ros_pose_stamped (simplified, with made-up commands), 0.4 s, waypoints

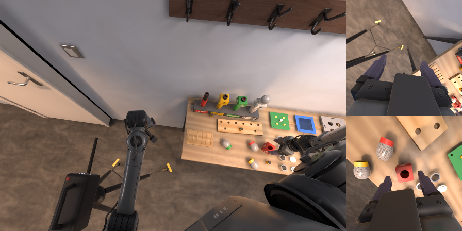R 7 -620 82, 14 5 -99, 38 -93 0, 74. L 462 -12 241, 12 0 -99, 0 -100 0, 94. Base. Camera 208 -30 967, 31 -19 -93, -53 -85 0
right_pose: {position: {x: 0.0073, y: -0.6201, z: 0.0825}, orientation: {x: -0.979, y: -0.191, z: -0.073, w: 0.013}}
right_gripper: {position: 0.0741}
left_pose: {position: {x: 0.4618, y: -0.0115, z: 0.2408}, orientation: {x: 0.998, y: -0.001, z: 0.060, w: 0.001}}
left_gripper: {position: 0.0940}
base: {forward: 0.0000, left: 0.0000, turn_left: 0.000}

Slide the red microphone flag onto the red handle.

right_pose: {position: {x: 0.0077, y: -0.6213, z: 0.0341}, orientation: {x: -0.978, y: -0.195, z: -0.073, w: 0.013}}
left_pose: {position: {x: 0.4616, y: -0.0116, z: 0.2408}, orientation: {x: 0.998, y: -0.001, z: 0.061, w: 0.000}}
base: {forward: -0.0001, left: -0.0002, turn_left: 0.000}
